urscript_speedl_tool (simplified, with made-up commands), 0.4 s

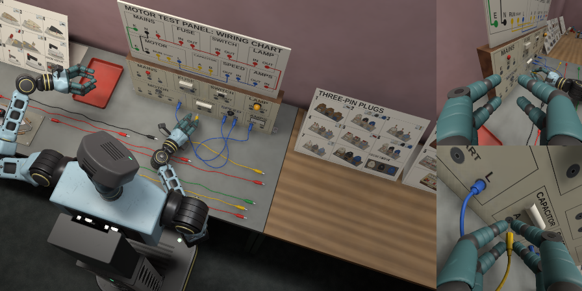R -71 1627 798, 52 14 84, 50 -85 -17, 2, tips 18 -9 131, 19 9 131, -19 12 132, -19 -12 132. L -430 1413 854, 92 29 28, 29 0 -96, 22, tips 19 19 131, 19 -19 131, -19 -20 131, -19 19 131. Base. Camera 1682, 2 92 39, 100 -2 0

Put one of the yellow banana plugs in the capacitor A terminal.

right: speedl(in_tool([0.008, 0.000, 0.020, 0.01, -0.03, 0.01]), a=5)
right: rq_move(250)
right: set_thumb([0.000, 0.000, 0.000])
right: set_index([0.000, 0.000, 0.000])
right: set_middle([0.000, -0.005, -0.003])
right: set_ring([0.000, 0.006, -0.003])
left: speedl(in_tool([0.000, 0.000, 0.000, 0.00, 0.00, 0.00]), a=5)
left: rq_move(204)
left: set_thumb([0.000, 0.000, 0.000])
left: set_index([0.000, 0.000, 0.000])
left: set_middle([0.000, 0.000, 0.000])
left: set_ring([0.000, 0.000, 0.000])
set_base([0.000, 0.000, 0.000])
